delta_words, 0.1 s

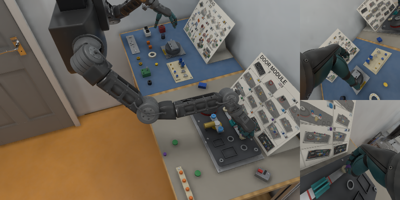R 365 1014 608, 2 100 -2, 72 -3 -70, 8, tips 16 35 123, 24 59 125, 6 58 125, -10 42 56. L 25 843 1268, 0 100 0, -100 0 10, 96, tips 15 12 123, 21 -106 124, 4 -106 125, -13 -107 122. Base. Camera 1097, -6 77 64, 100 8 0

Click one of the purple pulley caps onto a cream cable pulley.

R right 1 away 1 tipaway 0 close 8t501508498i499495498m500496498r500500501 L right 0 tipaway 0 B500500500
